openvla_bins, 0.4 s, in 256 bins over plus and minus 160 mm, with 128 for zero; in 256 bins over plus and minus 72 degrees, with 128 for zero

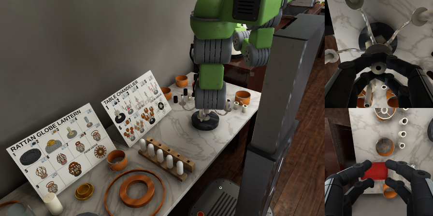R 406 -381 1489, 8 81 58, -65 48 -58, 22, tips 18 -19 147, 18 19 147, -18 19 147, -18 -19 147. L 246 -100 1290, 5 81 58, -72 -37 58, 0, tips 18 7 146, 18 -1 143, -18 -7 148, -18 0 144. Base. Camera 923, -8 -81 -58

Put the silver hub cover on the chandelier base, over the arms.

128 128 128 128 128 128 44 128 128 128 128 128 128 128 128 128 128 128 128 130 140 137 128 128 128 0 128 128 128 128 128 128 128 128 128 128 128 128 128 128 128
